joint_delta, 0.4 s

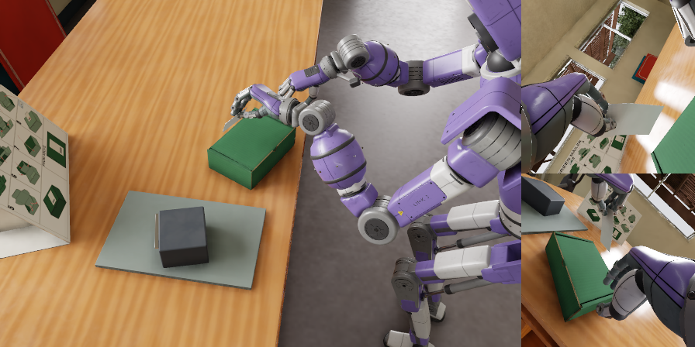R joints 74 16 -40 108 28 -79 15, 572 17 888, 22 8 -97, 79 57 23, 34, tips 15 22 124, 21 71 126, 4 71 126, -13 72 122. L joints 57 14 -9 115 4 -57 -12, 654 186 960, 71 21 -67, -69 38 -61, 0, tips 15 -41 124, 21 -53 125, 4 -50 124, -12 -48 122. Torso joints 349. Base. Camera 196 1012 1737, 30 -62 -73, -89 -45 2

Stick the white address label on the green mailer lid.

R565490507385618511390499t500500501i500500500m500500500r500500500 L493435389507205452648500t500488496i500508497m500505497r500501500 B500500500
